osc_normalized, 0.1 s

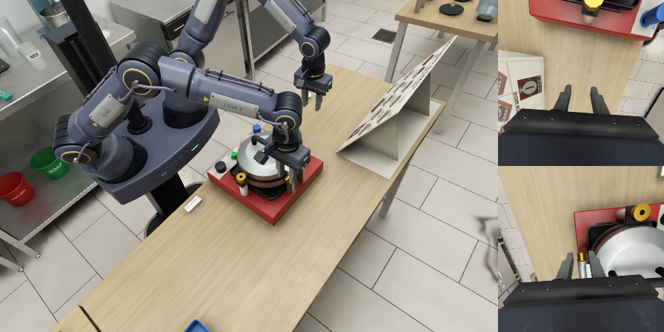R 536 102 1000, 0 -5 -100, -100 3 0, 29. L 423 396 981, 0 0 -100, -100 -6 0, 36. Base. Camera 848 -300 1692, -47 41 -78, 76 64 -12

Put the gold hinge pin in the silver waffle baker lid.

[0.003, -0.089, 0.093, 0.000, 0.000, 0.000, 0.48, 0.000, 0.000, 0.000, 0.000, 0.000, 0.000, 0.34, 0.000, 0.000, 0.000]
